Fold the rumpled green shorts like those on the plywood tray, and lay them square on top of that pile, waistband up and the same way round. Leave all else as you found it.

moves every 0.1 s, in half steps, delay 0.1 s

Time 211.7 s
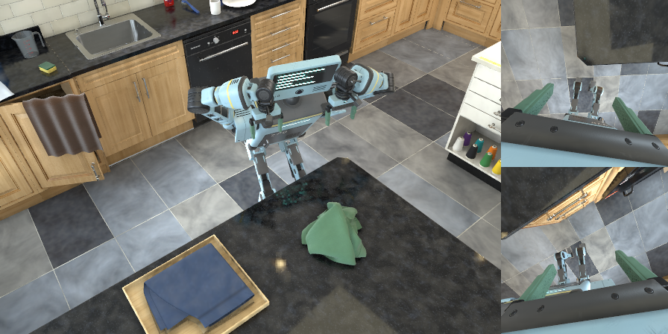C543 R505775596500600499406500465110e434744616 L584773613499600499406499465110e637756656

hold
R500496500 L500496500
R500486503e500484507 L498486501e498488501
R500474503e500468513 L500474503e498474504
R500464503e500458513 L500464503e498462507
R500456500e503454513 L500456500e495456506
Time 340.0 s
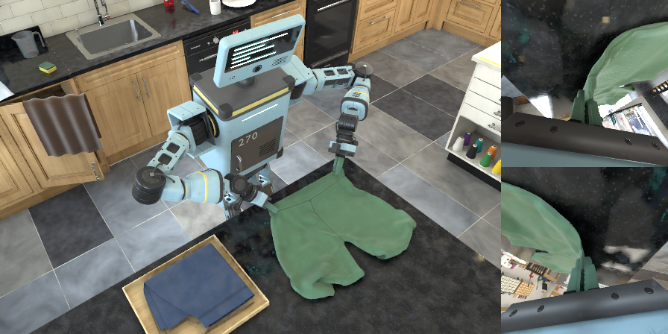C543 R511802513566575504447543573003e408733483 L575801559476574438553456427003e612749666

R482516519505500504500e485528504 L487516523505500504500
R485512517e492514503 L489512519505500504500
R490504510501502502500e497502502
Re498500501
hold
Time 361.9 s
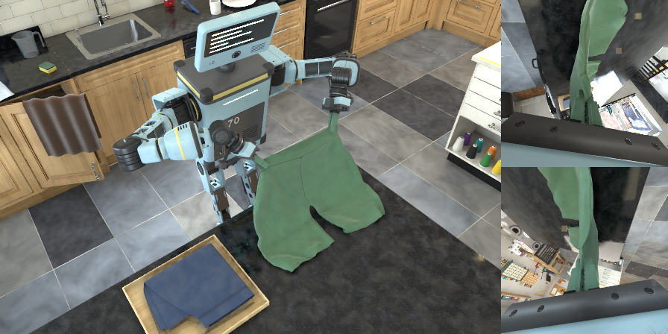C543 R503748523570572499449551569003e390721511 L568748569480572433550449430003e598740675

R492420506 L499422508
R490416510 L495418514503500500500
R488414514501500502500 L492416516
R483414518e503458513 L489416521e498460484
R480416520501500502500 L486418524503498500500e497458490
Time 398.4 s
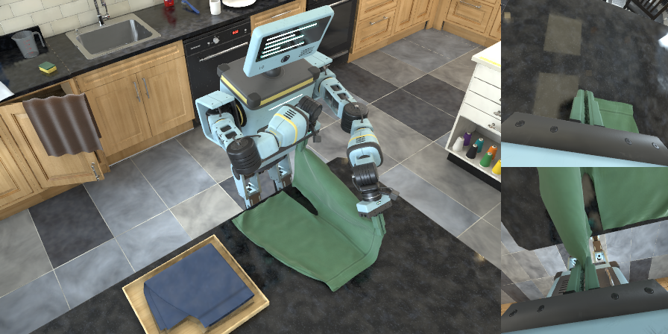C543 R538766560493599513419502442004e485720502 L601784470527581449418492443005e589741575

hold
hold
hold
hold
hold
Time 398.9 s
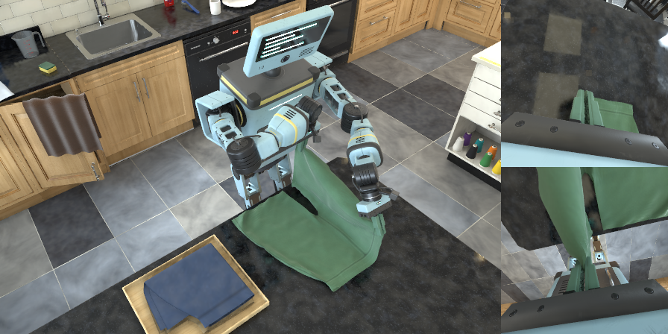C543 R538766560493599513419502442004e486720502 L601784470527582449418492443005e589741575

hold
hold
hold
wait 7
R504500502 L504500502 B500498500
R510500507 L509500505 B500495500
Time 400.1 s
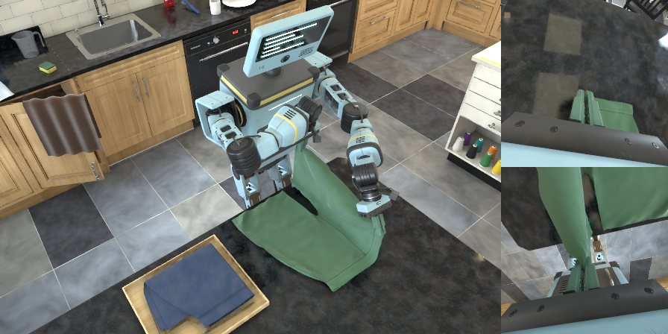C543 R538766560493599513419502442004e486720502 L601784470527582449418492443005e589741575

R513500510 L515500509 B500492500
R513500510 L513500510 B500490500
R513498510 L513500510 B500490500
R510500507 L510500507 B500492500
R506500505
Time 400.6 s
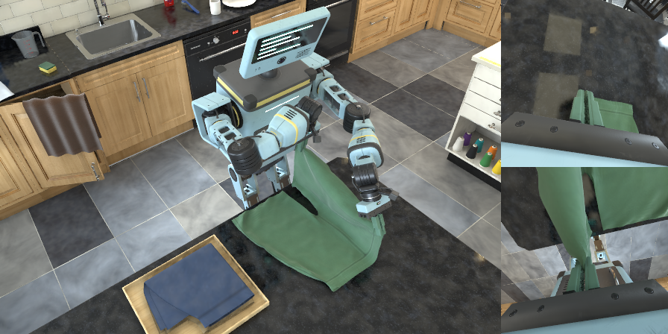C543 R538766560493599513419502442004e486720501 L600784469527581449418492443005e591741575

L504500502
R504498505 L504500505 B500499500
R505500504 L506500505
R504500502 L504500502 B500497500
R505500504 L504500502 B500496500
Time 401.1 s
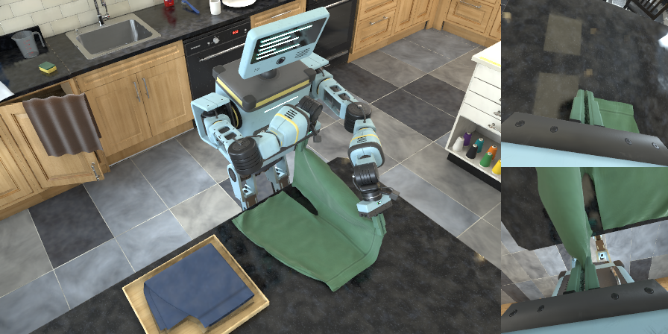C543 R539766560493599513419502442004e487720501 L601784470527581449418492443005e592741575

R508500507 L506500505 B500495500
R509500508 L509500508 B500494500
R510500510 L512500509 B500493500
R512500509 L513500507 B500492500
R512500509 L512500509 B500492500
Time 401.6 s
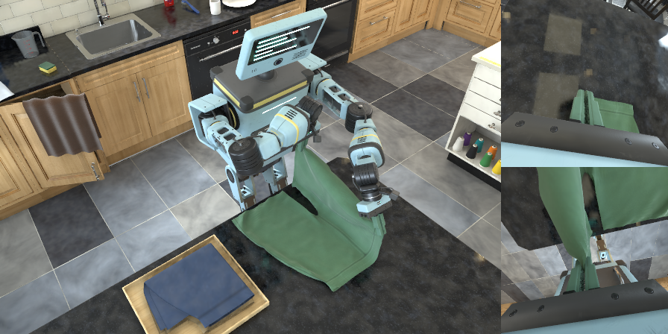C543 R539766560493599513419502442004e487720500 L601784470527581449418492443005e593741575

R512500509 L513500510 B500492500
R514500512 L516500511 B500491500
R515500513 L517500512 B500490500
R516498511 L517500512 B500490500
R516498511 L514500512 B500490500
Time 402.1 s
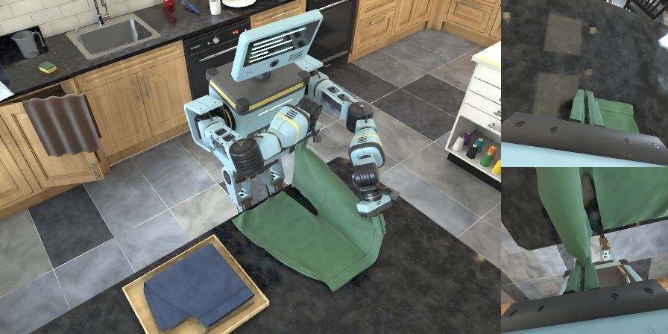C543 R538766560493599513419502442004e488720500 L601784470527581449418492443005e594740575

R517500515 L517500512 B500489500
R518500514 L517500512 B500489500
R517500512 L517500512 B500489500
R517500512 L517500512 B500489500
R517500515 L518500514 B500489500
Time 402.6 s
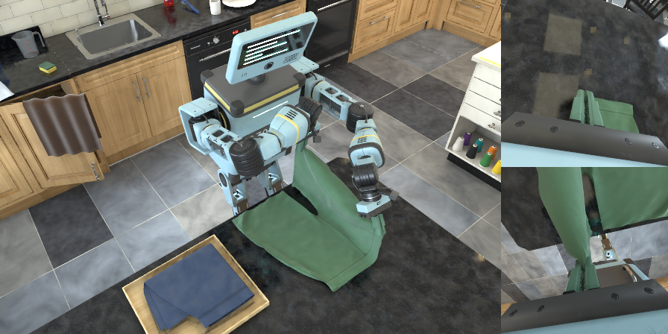C543 R538766560493599513419502442004e488719499 L601784470527581449418492443005e594740575

R515500513 L518500514 B500490500
R517500512 L517500512 B500490500
R517500512e514492515 L517500512 B500490500
R514500512 L513500510 B500490500
R514498512 L513498510 B500491500
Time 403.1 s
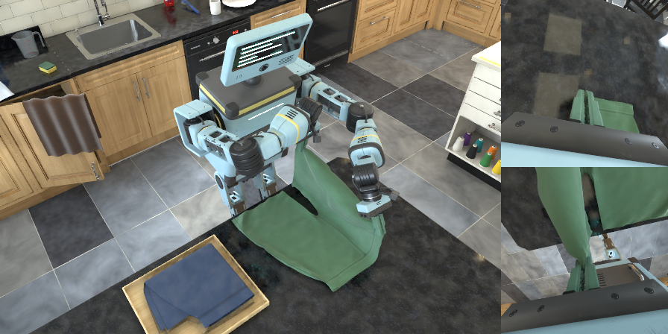C543 R538766560493599513419502442004e487718500 L601784470527581449418492443005e594740575

R513500510 L513502510 B500492500
R513500510 L513500510 B500492500
R513500510 L513500510 B500493500
R510500507 L510500507 B500493500
R509500505 L509500505 B500494500
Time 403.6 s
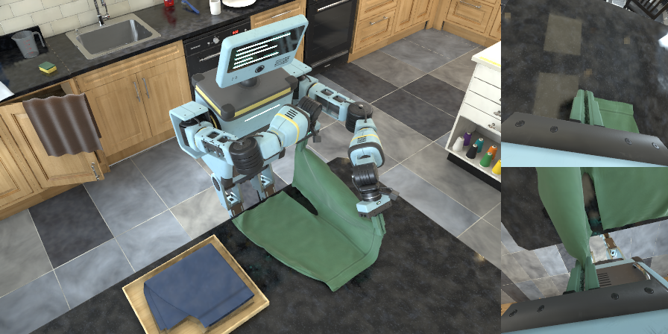C543 R538766560493599513419502442004e487718500 L601784470527581449418492443005e593740575

R506500505 L508500504 B500495500
R506500505 L506500505 B500496500
R506498505 L506500505 B500497500
hold
R501500502 L501500502 B500499500
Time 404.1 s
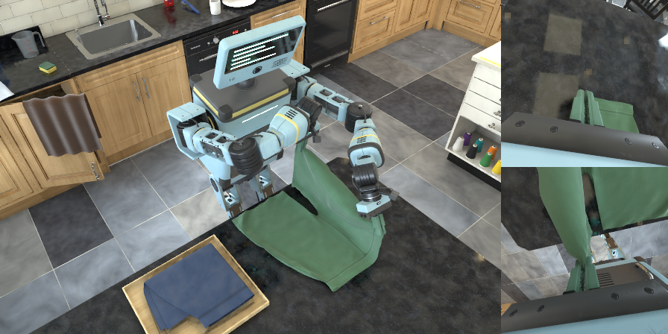C543 R538766560493599513419502442004e487718500 L601784470527581449418492443005e593740575

R501500502
L500500500
hold
hold
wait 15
R491498495 L495500496
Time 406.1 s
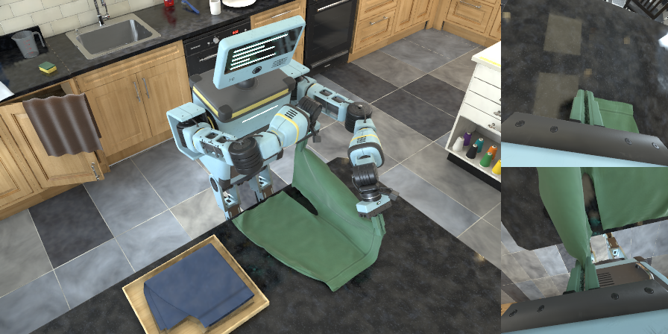C543 R538766560493599513419502442004e487718500 L601784470527581449418492443005e593740575

R481498485 L487500493
R469496476 L477498487497502500500
R461496472 L475498484496502501500
R456496469500500497500 L473498481496500501500
R453498465 L470500480496500501500
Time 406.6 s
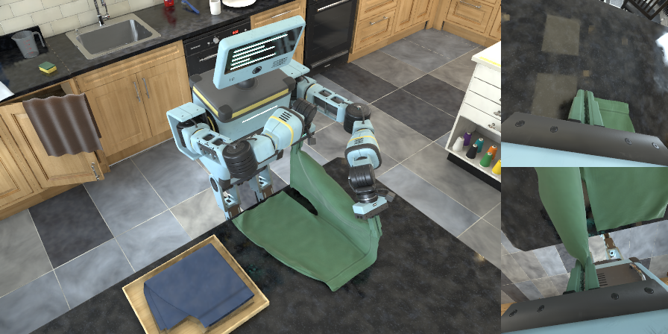C543 R532765555493599513419502442004e482718495 L597784467527581447418491444005e591740573

R452498464 L470500480494502499500
R453498465500500500500 L470500480
R454502467 L470500480496502501500
R453506465500500500500e444504473 L471502479496502501500
R453512465e442506474 L471506479496500501500
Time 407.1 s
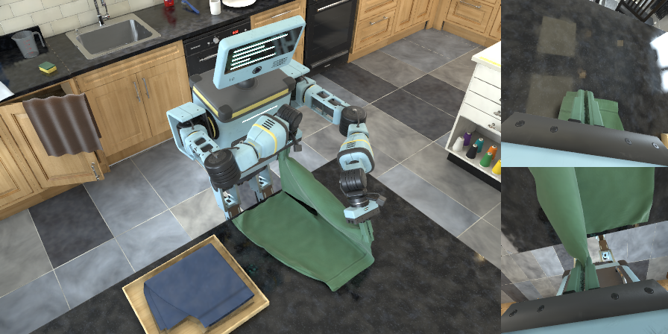C543 R518766545495599513419504442004e464720485 L588784461526578444417488445005e585741568

R453516465499500498500 L470508478494500499500
R454520467 L470512478494502499500
R456522469502500499500 L471514479496502501500
R457526470502500499500 L474514480496500501500
R458526469 L475516481496500501500
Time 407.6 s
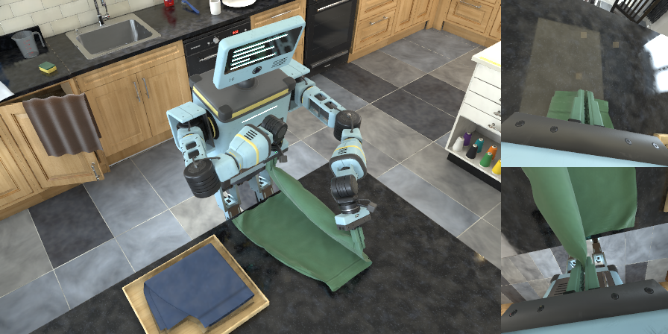C543 R506771536497599513419505442004e448726479 L580787456526576441417486446005e579744564

R460528471 L477518483494502499500
R461532472500500500500 L474520482494502499500
R464536472500500497500e440522494 L477520483496500501500
R464540472 L477522483496500501500
R465544474 L478526484494502499500
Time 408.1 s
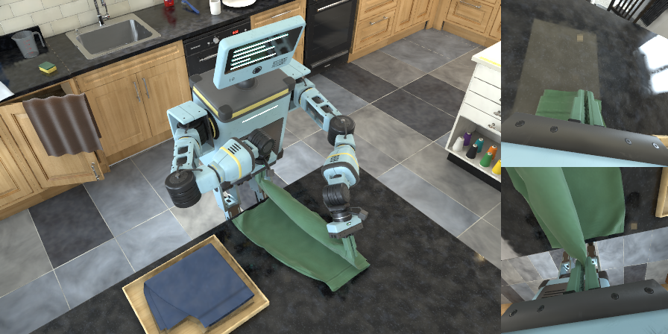C543 R496780528498599513419507442004e433732476 L574792451525574437417484447005e573747561

R470546478 L479530486496502501500
R474546480500500497500 L486528488496500501500
R477546483 L486528488
R478550484 L487528490497502500500
R482552486 L485530491497502500500
